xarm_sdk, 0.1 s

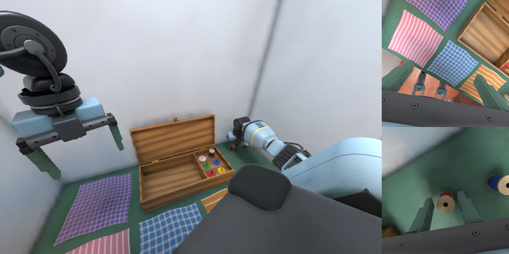R 426 -708 39, 16 -12 -98, -60 -80 0, 44. L 431 -29 405, 0 0 -100, 0 -100 0, 110. Base. Head -42 33. Camera 131 -60 617, 62 -56 -55, -67 -74 0
right.set_servo_cartesian([425.6, -708.0, 39.0, 179.7, -11.4, -36.6])
right.set_gripper_position(337)
left.set_servo_cartesian([431.3, -29.1, 405.4, 180.0, 0.0, 0.0])
left.set_gripper_position(850)
base.move(0.0, 0.0, 0.0)
head.move(-42.1, 33.1)

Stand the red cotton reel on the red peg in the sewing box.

right.set_servo_cartesian([425.5, -708.0, 25.9, 179.7, -11.5, -36.6])
left.set_servo_cartesian([431.2, -29.0, 405.6, 180.0, 0.0, 0.0])
